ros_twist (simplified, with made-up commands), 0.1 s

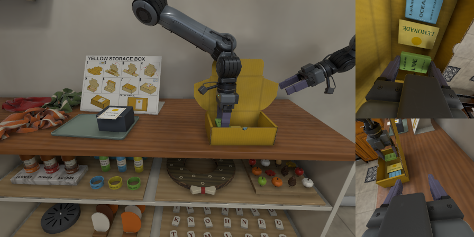R 339 -196 166, 9 84 -53, 99 -11 1, 70. L 222 75 62, 0 1 -100, -100 -3 0, 75. Base. Camera -456 219 383, 91 4 -41, 4 -100 -1

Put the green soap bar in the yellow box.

right_twist: {linear: {x: 0.000, y: 0.000, z: 0.000}, angular: {x: 0.00, y: 0.00, z: 0.00}}
right_gripper: {position: 0.070}
left_twist: {linear: {x: 0.007, y: -0.017, z: -0.115}, angular: {x: 0.00, y: 0.00, z: 0.00}}
left_gripper: {position: 0.072}
cmd_vel: {linear: {x: 0.000, y: 0.000}, angular: {z: 0.00}}
